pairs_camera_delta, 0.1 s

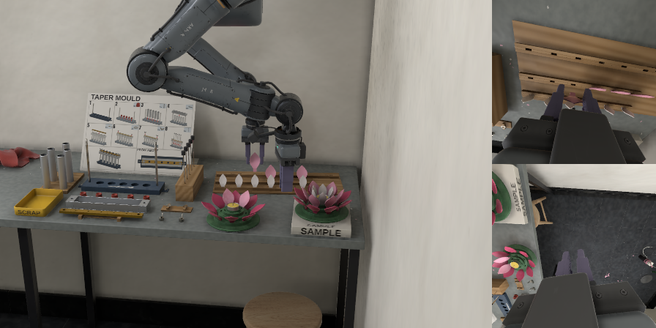R 105 56 1703, -1 94 35, 12 35 -93, 15. L 32 -14 2311, 0 94 34, 100 1 -3, 37. Base. Camera 898, 1 -93 -36

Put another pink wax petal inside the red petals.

R: position x=+0 y=+0 z=+0 | L: position x=-3 y=-29 z=-34 rotation rx=+0.2 ry=+7.8 rz=+3.6 grip=-4 | base forward=+0 left=+0 turn_left=+0.0
